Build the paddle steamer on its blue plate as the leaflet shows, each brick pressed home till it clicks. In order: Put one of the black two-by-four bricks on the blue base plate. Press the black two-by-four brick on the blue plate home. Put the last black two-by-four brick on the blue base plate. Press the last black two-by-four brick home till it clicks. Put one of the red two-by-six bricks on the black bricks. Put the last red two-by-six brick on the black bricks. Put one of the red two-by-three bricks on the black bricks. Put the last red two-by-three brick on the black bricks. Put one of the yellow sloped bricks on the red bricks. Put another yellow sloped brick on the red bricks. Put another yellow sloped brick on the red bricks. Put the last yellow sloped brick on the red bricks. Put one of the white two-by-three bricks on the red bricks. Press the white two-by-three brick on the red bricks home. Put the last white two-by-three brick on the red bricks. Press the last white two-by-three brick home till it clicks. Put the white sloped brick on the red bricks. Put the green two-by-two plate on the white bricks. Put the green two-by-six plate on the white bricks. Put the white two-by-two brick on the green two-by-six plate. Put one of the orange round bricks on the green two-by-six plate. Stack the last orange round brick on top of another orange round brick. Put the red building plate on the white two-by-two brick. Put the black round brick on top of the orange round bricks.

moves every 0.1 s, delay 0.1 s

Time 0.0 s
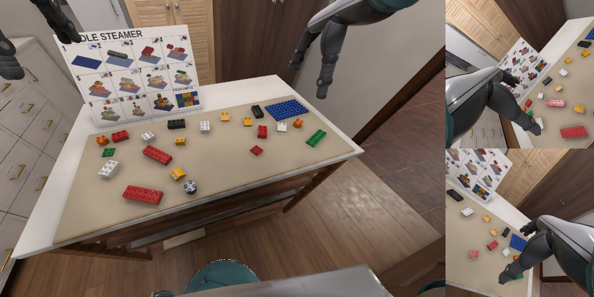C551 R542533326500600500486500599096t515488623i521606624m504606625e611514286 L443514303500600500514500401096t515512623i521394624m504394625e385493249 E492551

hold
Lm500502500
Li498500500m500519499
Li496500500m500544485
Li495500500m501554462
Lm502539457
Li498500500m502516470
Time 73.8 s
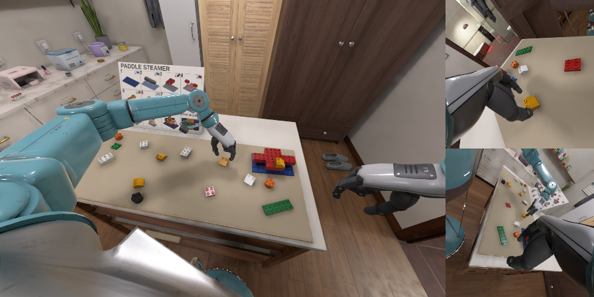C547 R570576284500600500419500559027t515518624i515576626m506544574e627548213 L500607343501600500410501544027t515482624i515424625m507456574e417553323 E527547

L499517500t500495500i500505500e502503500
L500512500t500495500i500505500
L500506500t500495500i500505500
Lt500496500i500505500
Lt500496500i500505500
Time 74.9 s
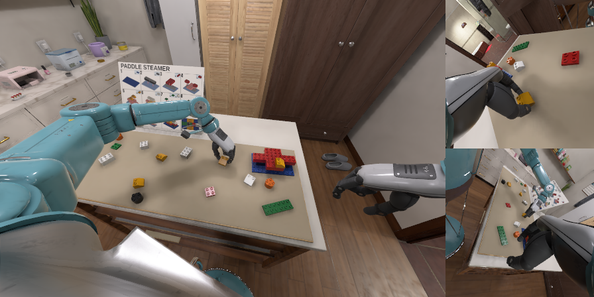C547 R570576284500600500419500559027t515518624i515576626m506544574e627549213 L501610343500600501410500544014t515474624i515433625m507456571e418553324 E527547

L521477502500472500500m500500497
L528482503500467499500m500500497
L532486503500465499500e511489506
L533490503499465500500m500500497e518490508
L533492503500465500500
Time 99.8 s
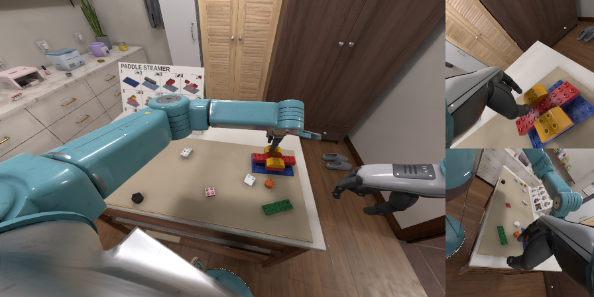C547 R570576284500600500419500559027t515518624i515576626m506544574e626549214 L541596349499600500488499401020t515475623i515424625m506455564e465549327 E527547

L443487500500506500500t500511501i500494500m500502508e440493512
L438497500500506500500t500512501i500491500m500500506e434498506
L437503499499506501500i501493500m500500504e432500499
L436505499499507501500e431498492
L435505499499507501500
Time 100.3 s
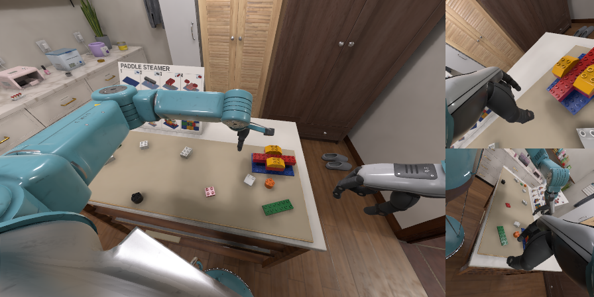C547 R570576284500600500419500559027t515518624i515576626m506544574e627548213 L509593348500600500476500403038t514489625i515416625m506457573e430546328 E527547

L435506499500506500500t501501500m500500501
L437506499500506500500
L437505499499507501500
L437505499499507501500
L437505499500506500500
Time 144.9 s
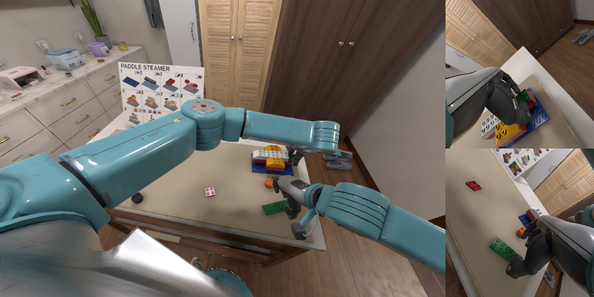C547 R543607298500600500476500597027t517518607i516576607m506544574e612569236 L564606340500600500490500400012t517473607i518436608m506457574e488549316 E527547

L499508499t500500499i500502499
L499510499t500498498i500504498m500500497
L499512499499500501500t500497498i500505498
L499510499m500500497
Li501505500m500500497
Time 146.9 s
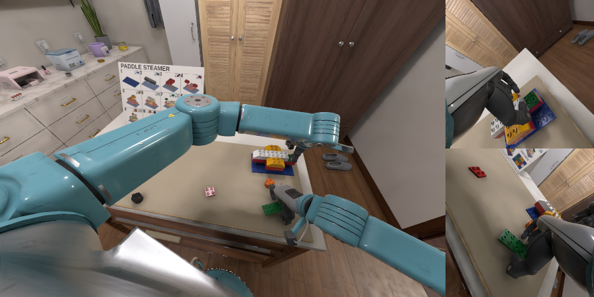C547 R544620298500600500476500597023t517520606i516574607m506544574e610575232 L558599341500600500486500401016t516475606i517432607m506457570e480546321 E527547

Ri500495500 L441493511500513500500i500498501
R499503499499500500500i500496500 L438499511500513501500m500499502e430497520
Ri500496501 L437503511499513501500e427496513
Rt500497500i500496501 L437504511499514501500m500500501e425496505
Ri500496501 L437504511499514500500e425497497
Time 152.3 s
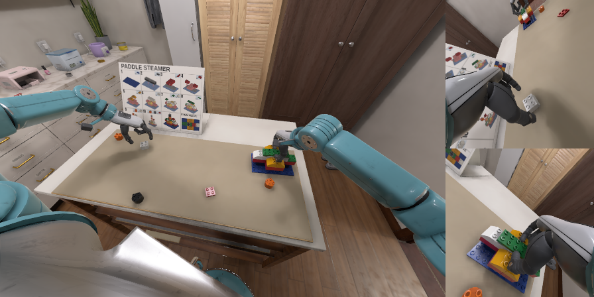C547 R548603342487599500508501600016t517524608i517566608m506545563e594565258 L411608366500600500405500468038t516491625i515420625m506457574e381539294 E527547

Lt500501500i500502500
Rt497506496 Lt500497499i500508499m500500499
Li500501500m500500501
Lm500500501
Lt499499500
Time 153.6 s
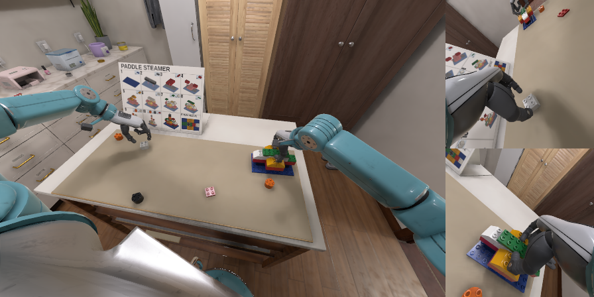C547 R548603342492600500509501600019t517522608i517568609m506545563e593564259 L411607366500600500405500468028t515483624i515424625m506457575e380539294 E527547

R500494500500502490500t500507497i501493497m500499510
R502499499t501511496i501491496m500500504
R503502499t501503500i500500501m500500503
Rt500501501
R500502500t500496501i500501501
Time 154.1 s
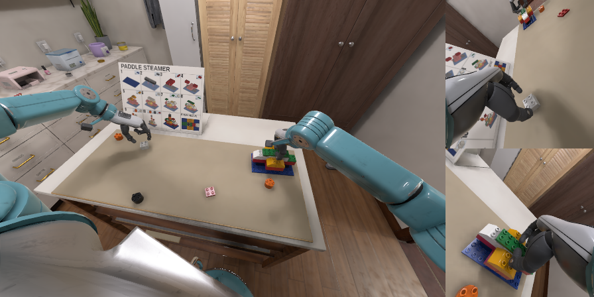C547 R549602342500600500511500599008t518530605i518562607m506543573e592562261 L411607366500600500405500468028t515483624i515424625m506457575e380539294 E527547

R500503500t500501499i501496498m500500499
R500507499t500500501i499500500m500501500
R500511498499500500500t500500502i499502501m500500501
R501515498m500500501
R502519498498500499500t500498504i499502501
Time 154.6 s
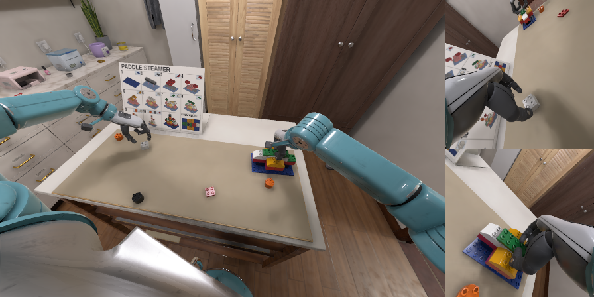C547 R549603342500600500510500599007t517531603i518563607m506543574e592563261 L411608366500600500405500468028t515483624i515424625m506457575e381539295 E527547

R502522498 L501501501
R502524498497501499500t500497505i499502502
R502523498t500496506
R502523498t500495507i499501503
Rt500495508
Rt500494508i499501504
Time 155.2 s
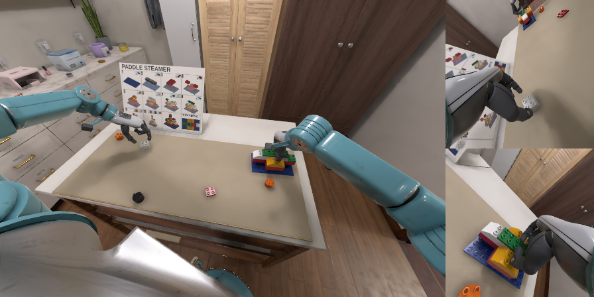C547 R549603342500600501510499599006t517532603i518564606m506543574e592564261 L411608366500600500405500468028t515483624i515424625m506457575e381539295 E527547

Rt500493509
hold
Rt500492509i499502504
Rt500492510
R502522498t500488510i499506504 L501502502
R501512499t500484509i498510503 L501510503
R500502501t500482509i498512503 L501517503t500497500i500503500
R499498500t499481507i498510501e499494504 L501517502t500495500i500505500
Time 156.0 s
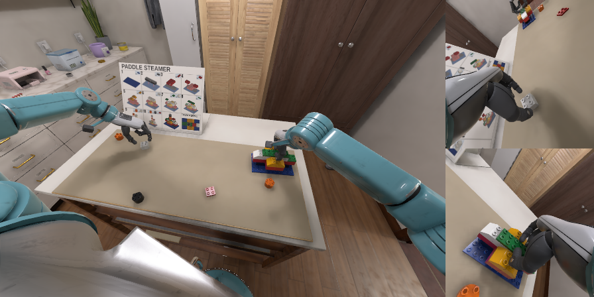C547 R549602342500600498511502599017t518525609i516572610m506543574e592563261 L411611366500600500405500468027t515482624i515425625m506457575e381539295 E527547

R499494498t499490502i500500498 L499512500i500505500
R501487496500499499500t500500498i501496498 Lt500496500i500505500
R503483492500496500500t500507495i501496498 L500502500t500496500i500505500
R506482478500491501500t500508496 Lt500496500i500505500
R511484463501485500500 Lt500496500i500505500
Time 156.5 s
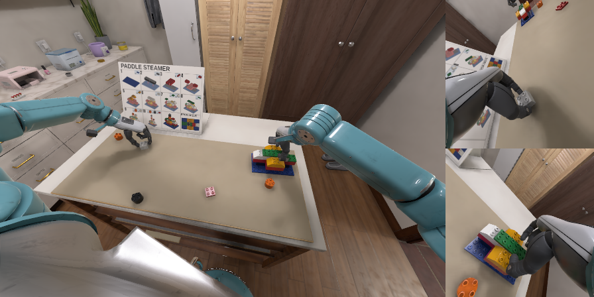C547 R550596339501600498507502600022t517520608i517571608m506543574e594560261 L411614366500600500405500468018t515477624i516431626m506457575e382540296 E527547

R514489453501481500500t500503499i500499500 Lt500497499i500504499m500500499
R514492450500480501500 L501499500t501488497i501512496m500500497
R514496451499481501500 L503490500t502480494i503519493
R513498455500482501500e529496460 L508481498500501500500t502478494i503520493m500500497
R510504466500487501500 L524478495500503500500i503520494m500500497
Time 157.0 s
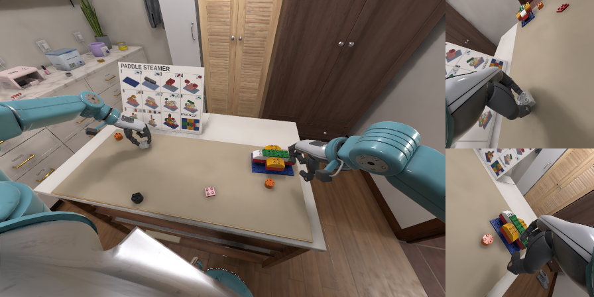C547 R557591312501600501470500596017t517524607i517570608m506543574e615559238 L413610365500600500405500469015t515475624i516434625m506457572e381539295 E527547

R506509479499492501500 L542479493500504500500m500500497
R502507491 L553484491500505500500m500500497
L557490490500506500500m500500497
L558493489500506499500
L558493489499505499500i502520493m500500497
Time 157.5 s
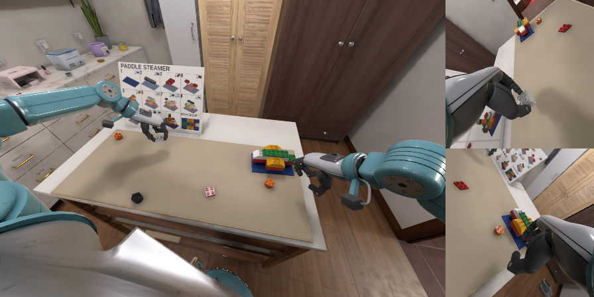C547 R559593306500600500464500593017t517524607i517570608m506543574e618560233 L437602361500600500403500477015t515475624i516434625m506456567e382539296 E527547

L558493489499505500500e515499521
L559493489500506500500e519496524
L559493489501506499500m500499498e521497524
L558494489500505499500e525501525
L558493489500505499500e529501526
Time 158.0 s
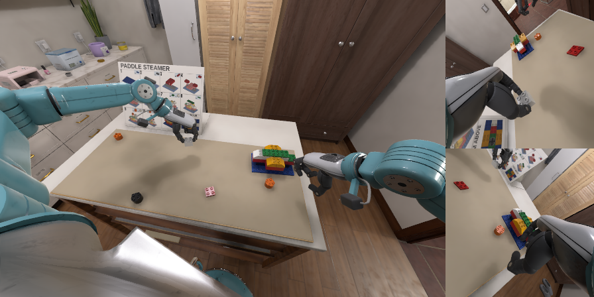C547 R559593306500600500464500593017t517524607i517570608m506543574e618560233 L468598355500600500401500487015t515475624i515434625m507456564e390538307 E527547

L558493488500506500500e532499526
L559493489500506500500e538498527
L559493490500505499500e541497525
L558494489500505499500
L558493489500505500500
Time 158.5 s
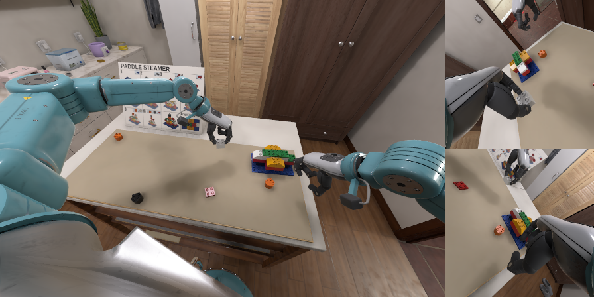C547 R559594306500600500464500593017t517524607i517570608m506543574e618560233 L503595349500600500400500498015t515475624i515434625m507455563e414538324 E527547

L558493489500505500500
L558493490501505499500e549496513
L556496489501505499500e551497510
L552498490500505499500e549499506
L540503492500504499500
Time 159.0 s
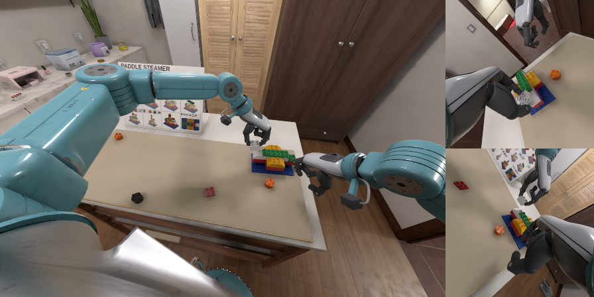C547 R559593306500600500464500593017t517524607i517570608m506543574e618560233 L531592344500600500400500507015t515475624i515434625m507455563e436536330 E527547

R500500500 L525507495
L511506498500501500500
L503502500
hold
L500500500501500499500
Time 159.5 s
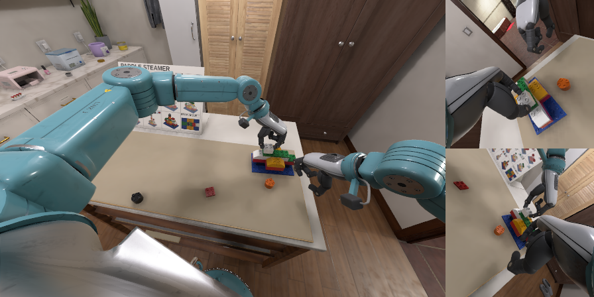C547 R559593306500600500464500593017t517524607i517570608m506543574e618560233 L541594342500600499401500510015t515475624i515434625m507455563e448538331 E527547

hold
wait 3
Lt501479494
hold
hold
Rt500499501i500501502
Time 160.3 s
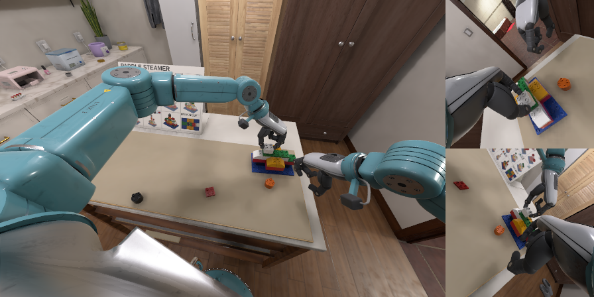C547 R559593306500600500464500593017t517524607i517570608m506543574e618560233 L541594342501600500401501510015t515475624i515434625m507455563e448538331 E527547

Rt501495508i499508511
Rt502482516i497521516
Rt500471515i499528513
Rt499471507i500522505
Rt498482500i501511499
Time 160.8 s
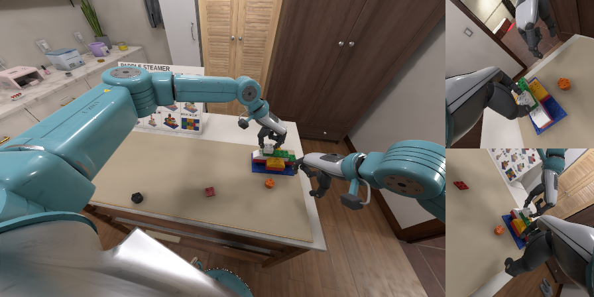C547 R559593306500600500464500593055t518500624i515598626m506543574e618560233 L541594342501600500401500510015t515475624i515434625m507455563e448538331 E527547

Rt498492498i501505498
Ri500504499
hold
Rt499500500
hold
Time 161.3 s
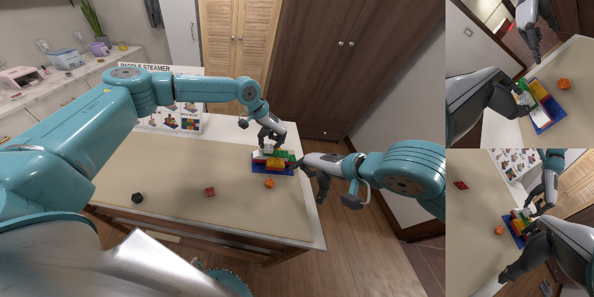C547 R559593306500600500464500593071t516488623i515605624m506543574e618560233 L541594342501600500401500510015t515475624i515434625m507455563e448538331 E527547

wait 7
Rt500502501i500496501 L500501500
Rt500511502i500489502 L500502500499500501500
Rt500513502 L500504500498500501500
Rt500509502i500493502m500500499 L500505501
Rt500499500i500499500m500501500 L500506500
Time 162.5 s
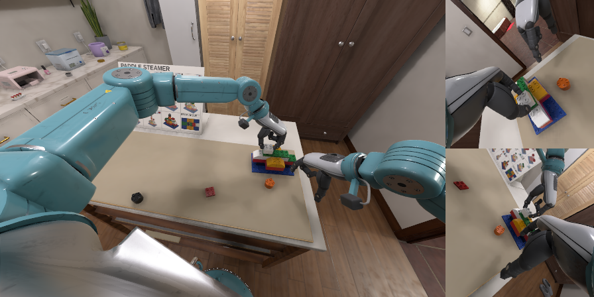C547 R559593306500600500464500593055t515499625i515595626m506543574e618560233 L541595342500600498401500510015t515475624i515434625m507455563e448539331 E527547

Rt500500499i500498499m500500501 L500507500
Rt500500499i500499499m500500501 L499509499
Rt500502499i500497499 L498511499500500501500
Rt500504500i500497500 L498512500
Rt500505501i500495501m500500499
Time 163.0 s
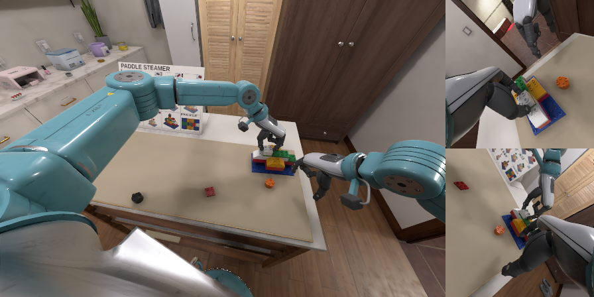C547 R559593306500600500464500593052t515500624i515591625m506544575e618560233 L541597342500600499400500510015t514475624i515434625m507455563e448540331 E527547

Rt500514500i500486500m500500497 L498510500
Rt500501500i500501500m500500499
Rm500500501
hold
hold
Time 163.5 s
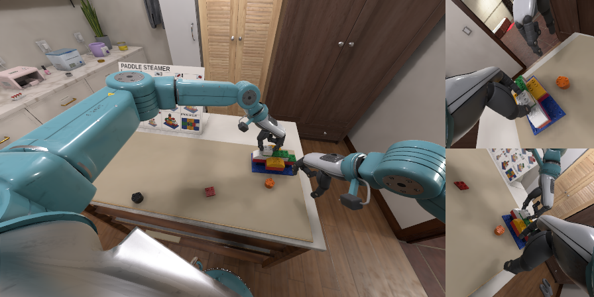C547 R559593306500600500464500593046t515505625i515589626m506544574e618560233 L541597343500600499400500510015t514475624i515434625m507455563e448540331 E527547

hold
R498500503t500501500i500498500 L499505500t501484496i503515496
R494500506t500507500i500492500 L500501500t500494499i501505499
R488503509t500510500i500489500 L500501500t500501500i500499500
R483506511t500510500i500489500 L500499500500501501500t500501500
R480509513t500508500i500495500 L498489500t500502500i500499500
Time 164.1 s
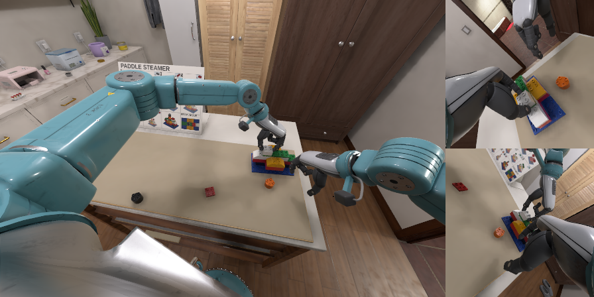C547 R556594308500600500464500593039t515509625i515583626m506544574e616560236 L541596342499600499400499510017t514476624i515433625m507455563e449539330 E527547

R477511515t500502500i500496500 L494478502500499500500t500502500i500499500
R476513516t500502500i500498500 L475474506500492500500t500505500i500494500m500500502e473482500
R477515515501499500500i500496499 L456478510500486500500t501505500i500493500m500501506e452481497
R482517511t500508499i500491499m500500498 L443490513500483500500m500502507e443487493
R488517507t500502500i500499500m500499500 L439500514500482500500m500501507
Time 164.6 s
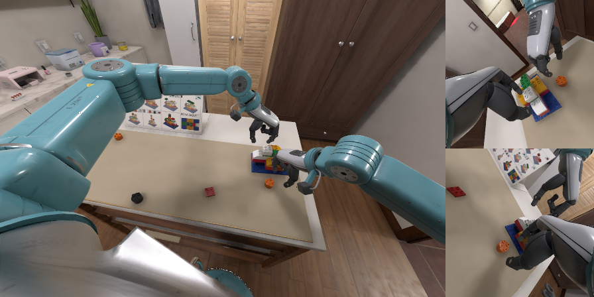C547 R544600316500600500463500593028t515516625i515575625m506544574e607565246 L530587345499600499400499500024t514480624i515427625m507456566e438533330 E527547

R494516504t500499500i500503501m500500501 L438506514499482500500i500499500m500500505
R498512501i500505500m500500501 L437507514499482500500
R500507500 L437508514500481501500m500499502
L437508515500481501500e452502472
L438508515500482500500e457503470
